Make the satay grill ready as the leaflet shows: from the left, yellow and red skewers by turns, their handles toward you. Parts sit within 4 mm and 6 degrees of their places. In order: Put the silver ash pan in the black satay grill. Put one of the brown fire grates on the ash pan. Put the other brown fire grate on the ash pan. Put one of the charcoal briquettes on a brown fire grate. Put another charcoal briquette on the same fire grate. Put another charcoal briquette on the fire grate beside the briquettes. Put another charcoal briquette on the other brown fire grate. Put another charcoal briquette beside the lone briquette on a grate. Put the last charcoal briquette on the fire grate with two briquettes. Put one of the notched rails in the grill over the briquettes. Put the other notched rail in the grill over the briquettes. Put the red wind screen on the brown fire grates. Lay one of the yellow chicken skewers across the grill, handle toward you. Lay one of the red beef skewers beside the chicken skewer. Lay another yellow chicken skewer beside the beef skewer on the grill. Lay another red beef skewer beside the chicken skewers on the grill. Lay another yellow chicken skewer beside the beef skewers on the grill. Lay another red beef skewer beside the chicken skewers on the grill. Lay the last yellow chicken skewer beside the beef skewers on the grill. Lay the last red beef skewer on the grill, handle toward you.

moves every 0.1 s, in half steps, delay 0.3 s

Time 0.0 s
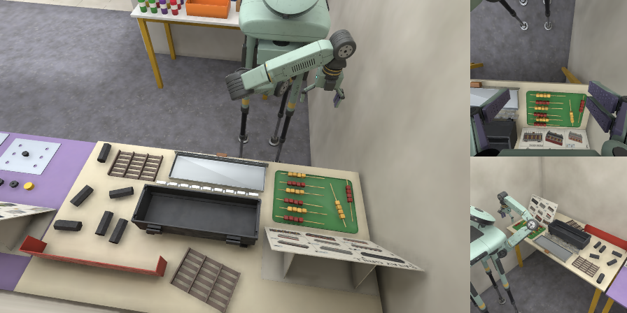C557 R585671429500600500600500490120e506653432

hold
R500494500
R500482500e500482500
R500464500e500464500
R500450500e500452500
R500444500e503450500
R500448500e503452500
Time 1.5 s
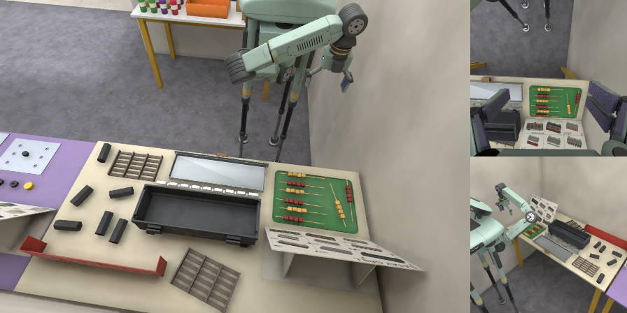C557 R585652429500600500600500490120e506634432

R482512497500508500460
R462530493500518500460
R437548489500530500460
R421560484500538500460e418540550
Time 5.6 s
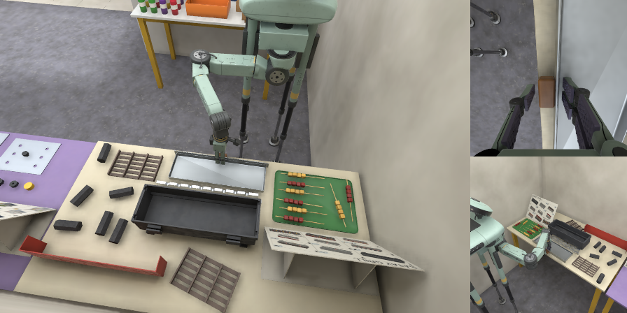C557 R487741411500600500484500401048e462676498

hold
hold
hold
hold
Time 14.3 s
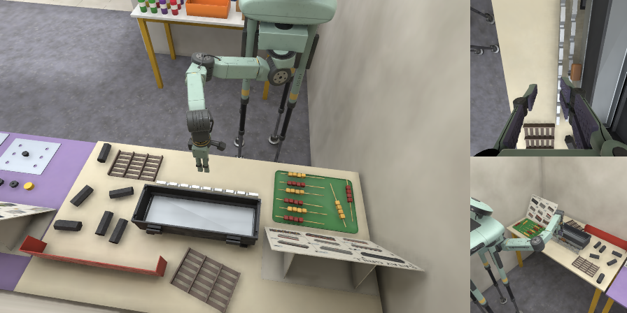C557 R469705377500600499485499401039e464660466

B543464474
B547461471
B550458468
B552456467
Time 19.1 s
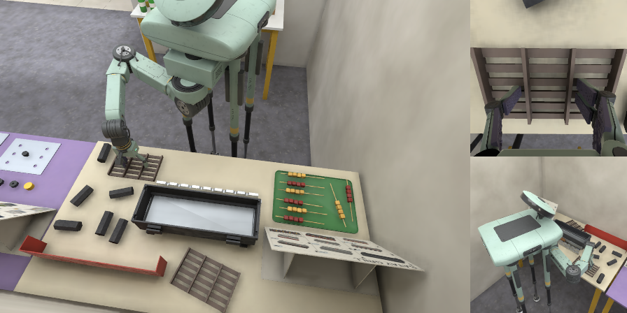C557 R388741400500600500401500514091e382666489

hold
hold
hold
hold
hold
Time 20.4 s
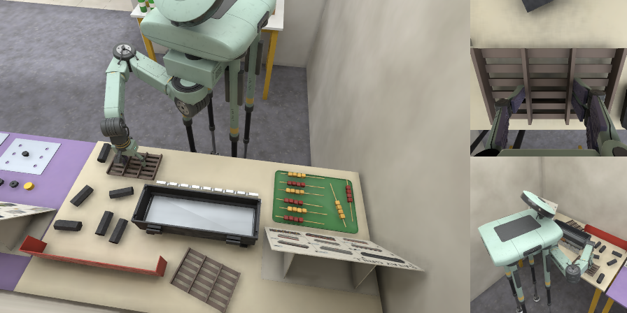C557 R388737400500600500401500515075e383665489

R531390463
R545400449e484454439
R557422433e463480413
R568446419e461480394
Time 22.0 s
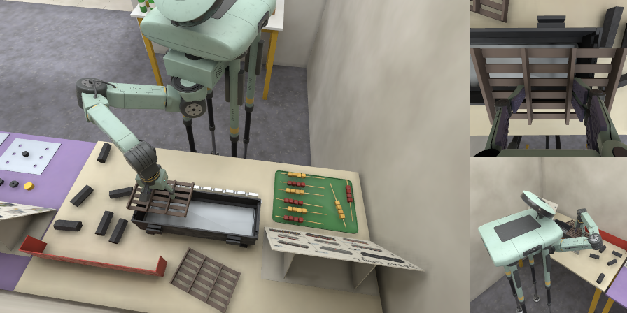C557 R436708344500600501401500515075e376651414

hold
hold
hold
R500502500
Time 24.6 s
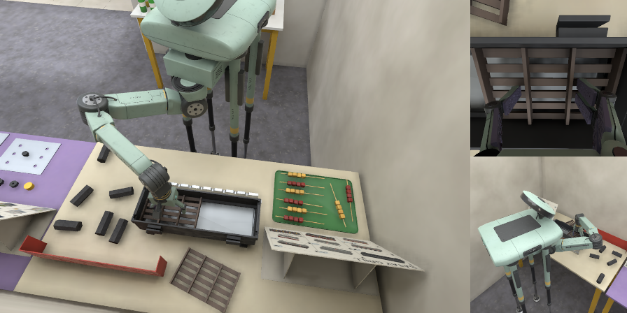C557 R440726339501600500401501514092e377659404

R508404486
R523404464500506500500
R535420441500508500500
R550464420500512500500
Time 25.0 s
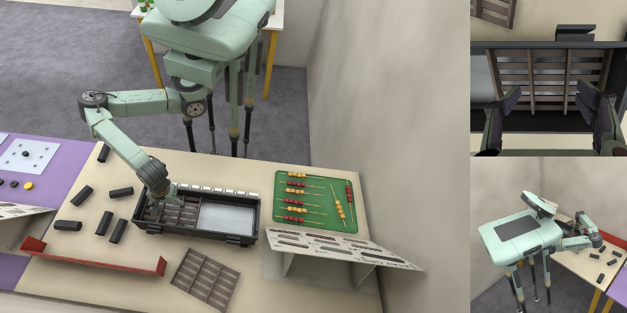C557 R441714338500600500401500515092e380652404

R558510408500514500500
R559544404500514500500e562524407
R558560406500514500500e561536411
R554568410499514502500e561540421
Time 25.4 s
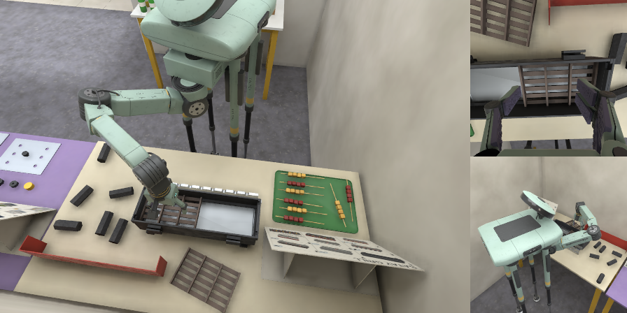C557 R449701325500600500402500521092e391647390

R555570413497512500500
R556572412497512500500
R553570412497512500500
R552570416497512500500
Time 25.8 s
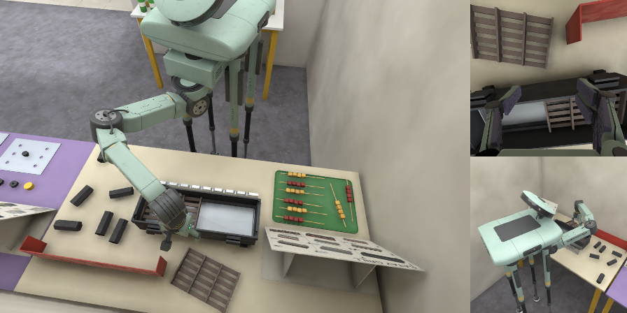C557 R459711308500600501405500530092e401652376

R546564424497512500500
R534548443497510500500
R523534460497506500500
R512518479
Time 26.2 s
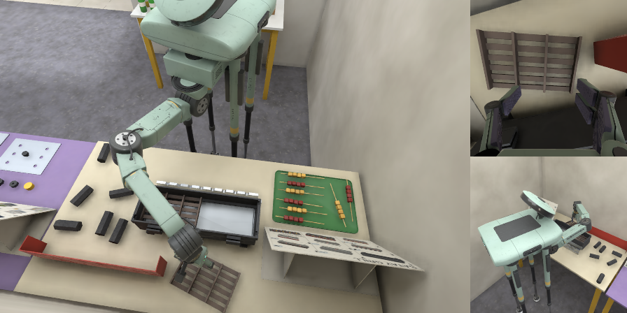C557 R471725290500600501408500538092e417662362

hold
hold
hold
R500520500
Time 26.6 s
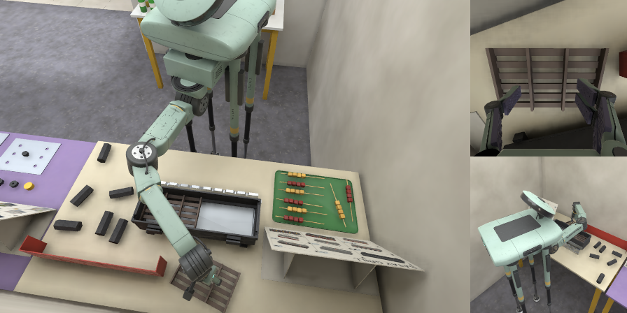C557 R476733280500600501409500542092e427667356

R500536500
R500544500
R500536500
R500522500
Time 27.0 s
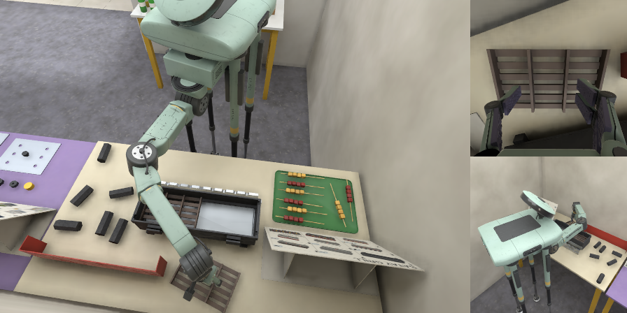C557 R476735281500600500409500542092e427669356

hold
hold
hold
R502498501498500499463
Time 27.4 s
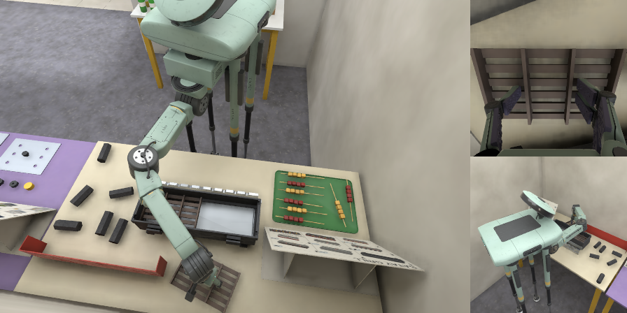C557 R476741280500600500409500542092e427671356

hold
R500500500500500500500
hold
hold
hold
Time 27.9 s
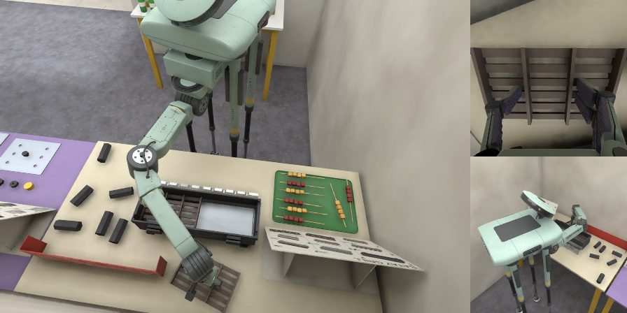C557 R476741281500600499409501542089e426671356

hold
hold
R500488500
R500468500
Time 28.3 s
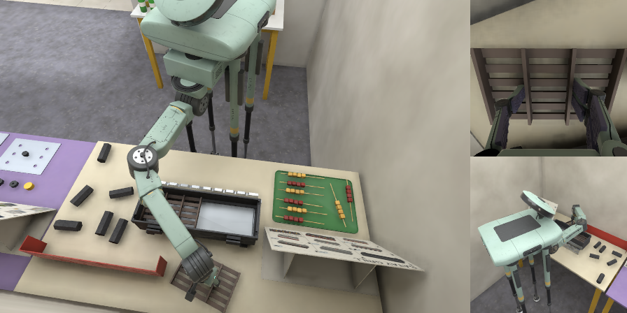C557 R476741280500600500409500542076e426671356

R502434501
R502400504
R504382511500498500500
R507376523500496500500
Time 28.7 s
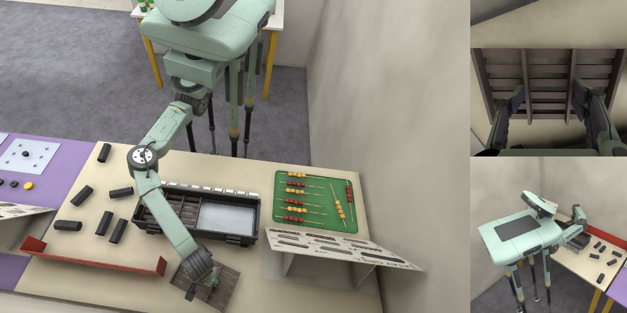C557 R476738281500600500409500542075e426668356

R515386542500492500500
R523398561500490500500
R532424583502486501500
R539452603502482501500
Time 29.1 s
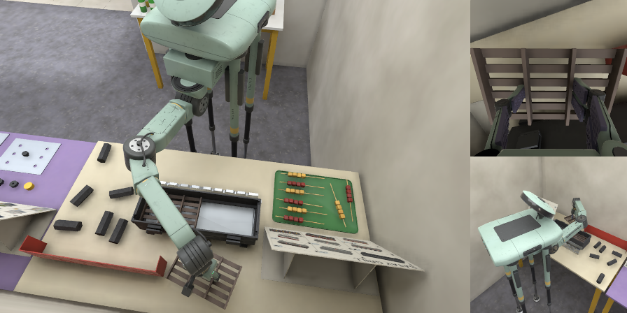C557 R477714284500600499409500541075e425656360

R540484612502482501500
R542510613503482500500
R540528609503482500500e467528507
R538536601503482500500e470542500
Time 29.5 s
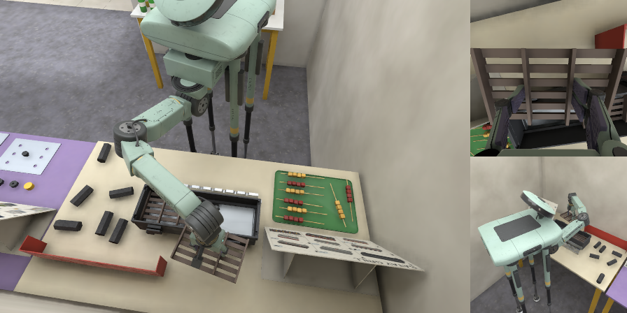C557 R483701300500600499405500532075e421648364

R531534584501486498500
R525526562501490498500
R515516537503494500500
R505506514503496500500
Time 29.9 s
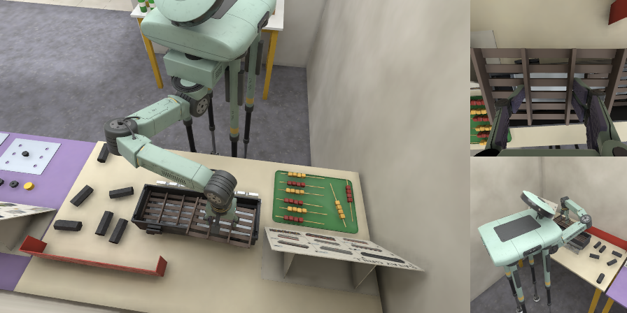C557 R492707324499600499402500518075e413652367

hold
hold
hold
R500502500
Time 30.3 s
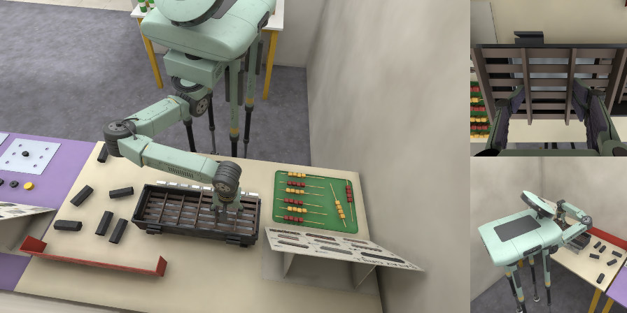C557 R495710331500600500401500514075e412652367

R502508501498500499500
R502522501
R499536502
R499548502
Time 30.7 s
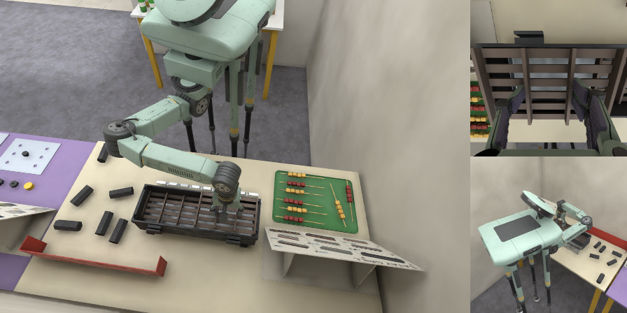C557 R495710331500600500401500514075e412652367

R500552500
R502546501
R500536500
R500518500
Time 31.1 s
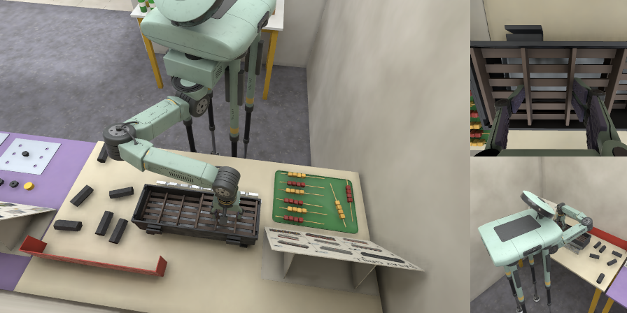C557 R495719331500600500401500514075e411656367

R500504500
hold
hold
R500498500500500500525
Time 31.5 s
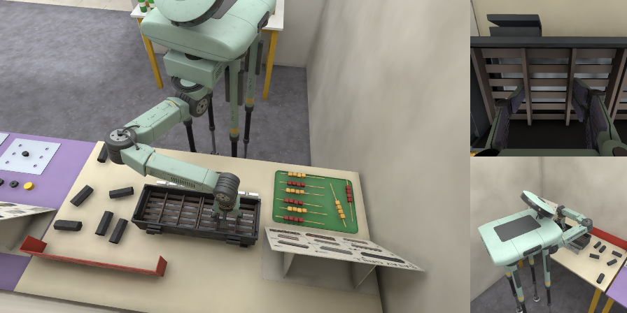C557 R495726331500600500401500514075e411660366

hold
hold
hold
hold
hold
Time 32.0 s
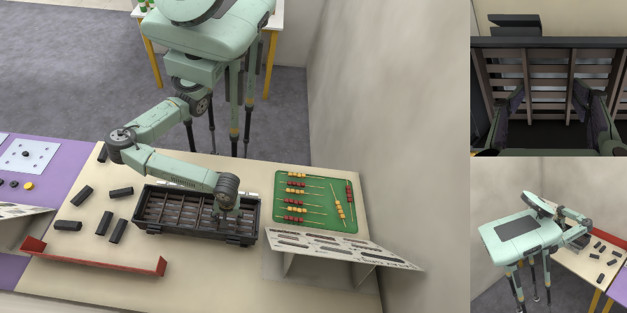C557 R495726331500600500401500514081e411659366

R497488500
R494468501
R483452499500494500500
R463452499500486500500
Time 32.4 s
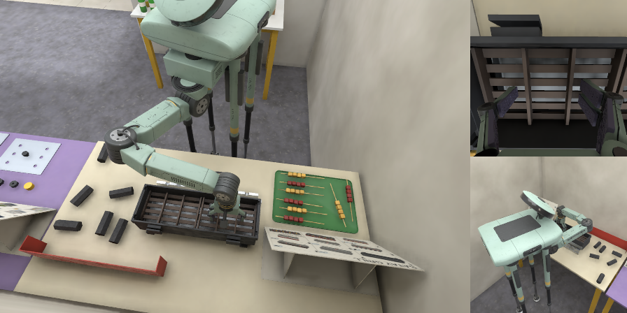C557 R495726331500600500401500514101e411659366

R438460498500478500500
R417474499500470500500
R399484500502462501500
R383486501502456501500e425522561
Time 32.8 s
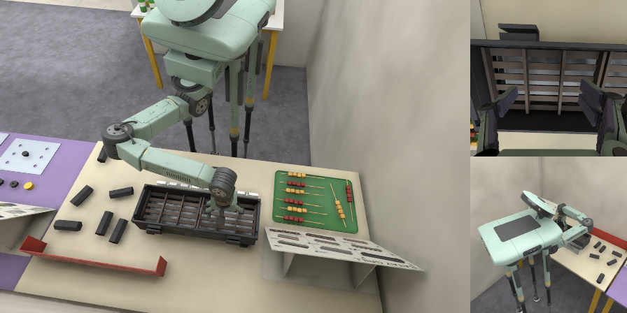C557 R491718331501600499400501509101e408656368

R374484499502454501500e426528566
R374486499500454500500e433524570
R374486499500454500500
R374484499500454503500
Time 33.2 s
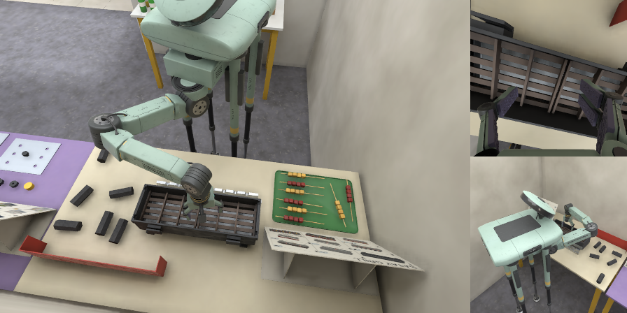C557 R467712331501600500402501479101e390659383

R370484498500452503500
R370486498500452503500e466488570
R374486499502454501500e473486565
R372482499500452503500e478478564
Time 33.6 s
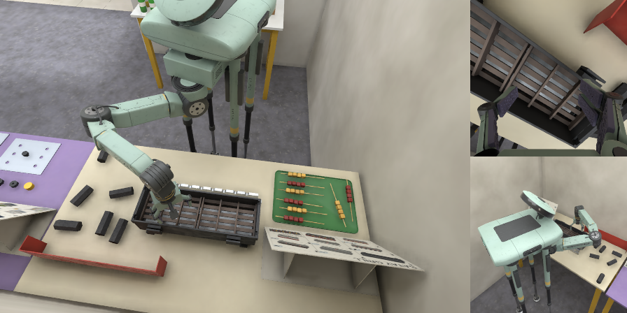C557 R441709331501600500415500447101e379663399

R373484498500452500500e483480558
R370484498499452502500e486488547
R373490498499454502500
R378500497500454503500
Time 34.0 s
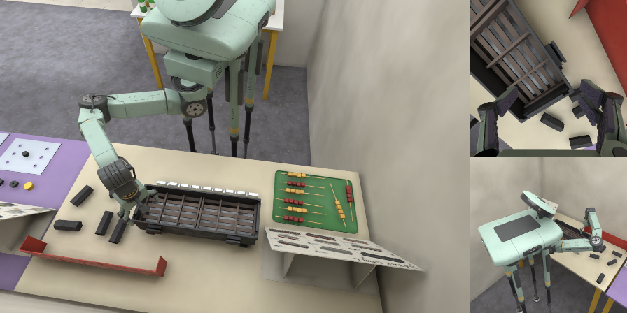C557 R414706331501600500438500422101e374660412

R387524499500456503500e494498524
R397552499499462502500e493508522
R422578500499472502500e490530513
R450600499499480502500
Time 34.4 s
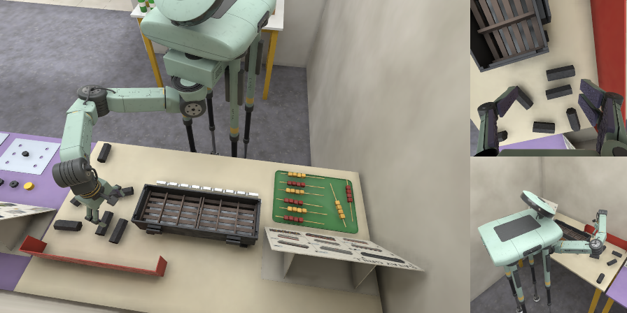C557 R391704331501600500463500407101e372661417

R477594497499490502500
R491574498
R498544499
hold
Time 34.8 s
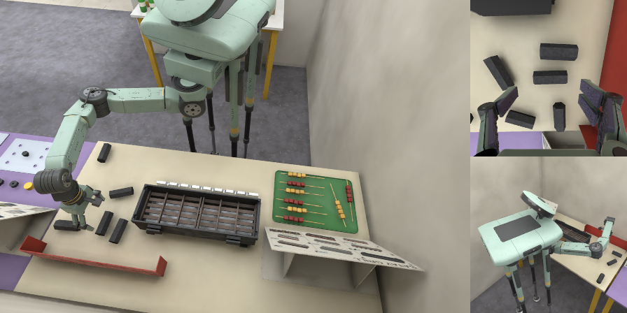C557 R373722331501600500486500401101e370669421

hold
hold
hold
R502514497502498501500
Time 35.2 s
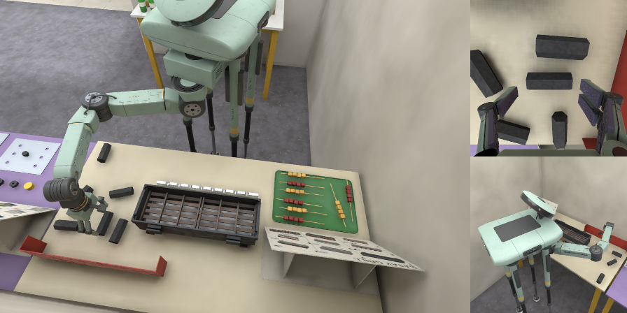C557 R372730330500600500486500401101e369672421

R502528497
R504544498
R503548500
R500542500
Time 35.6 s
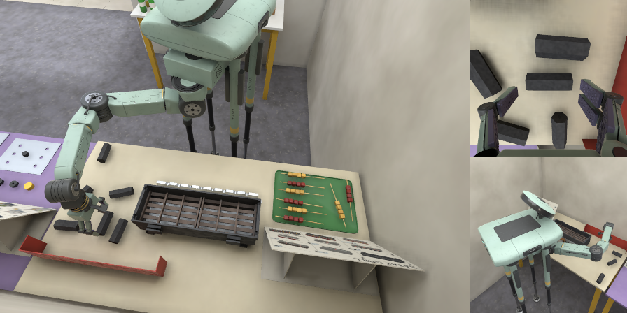C557 R373733330500600501487500401101e369673420

R500530500
R500516500
hold
hold
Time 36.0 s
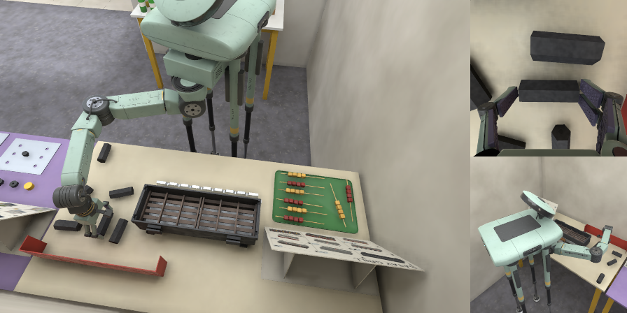C557 R373741330500600501487500401101e369677420

hold
R500500500500500500481
hold
hold
hold
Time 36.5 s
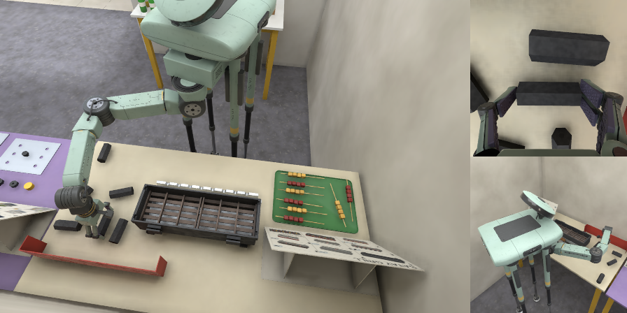C557 R373742330500600500487500401101e369677420

hold
hold
hold
R500500500500500500490
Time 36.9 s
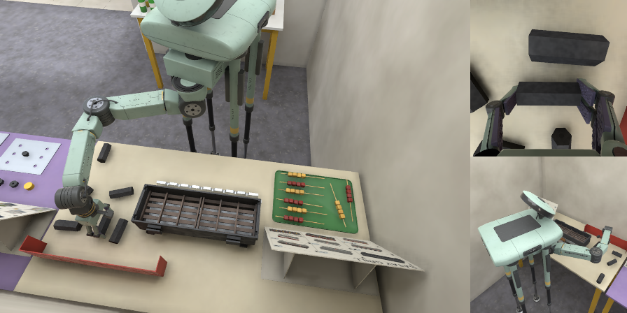C557 R373742330500600500487500401089e369677420

R500486500
R500464500
R504432501
R516404499
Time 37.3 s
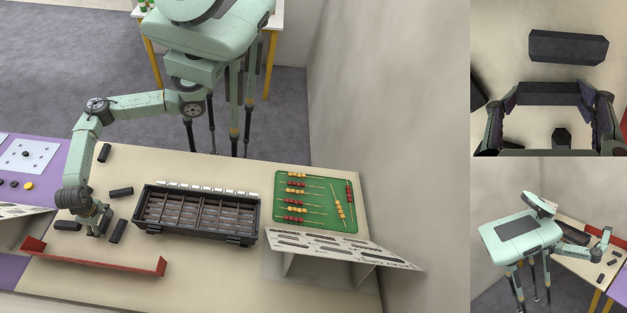C557 R373741330500600500487500401089e369677420

R537392501
R562396502
R589414503
R609438503
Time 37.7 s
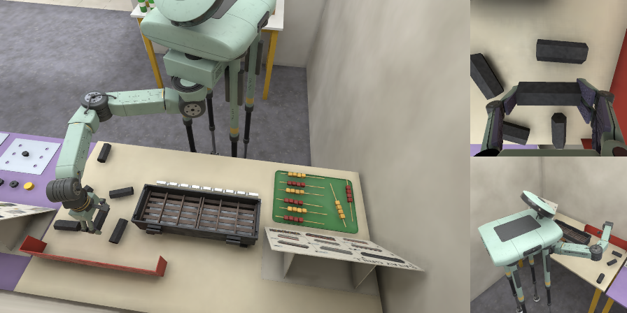C557 R376723330500600500487500401089e370668420

R620464505
R626482504
R628492505
R632494503
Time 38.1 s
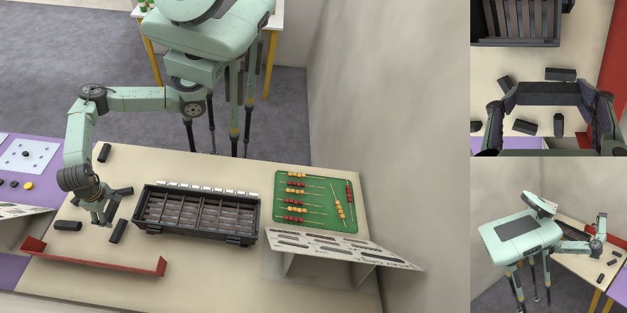C557 R394710331499600500487500401089e372661418

R633494504
R630494505
R629496506
R628496505
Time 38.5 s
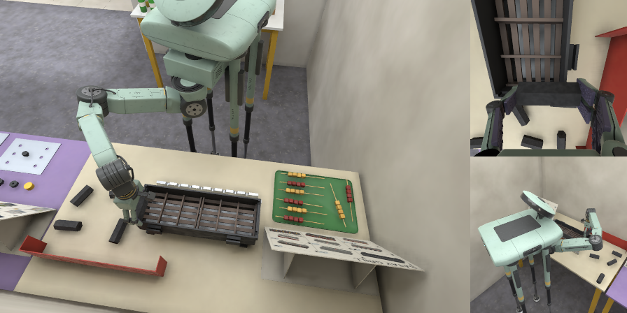C557 R425708332499600500487500401089e377655407

R629496504
R623496504
R616506504
R600520504
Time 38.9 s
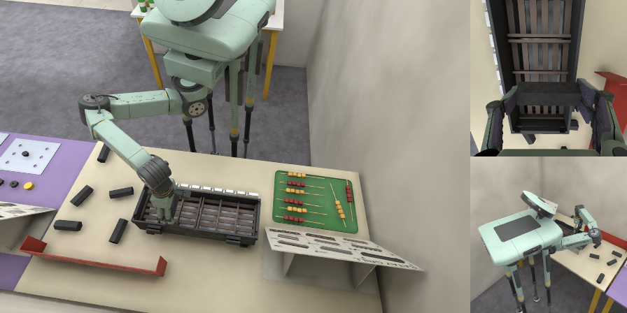C557 R448707333499600500487500401089e383652397

R583544504500502497500
R557570501
R534578501
R513562500
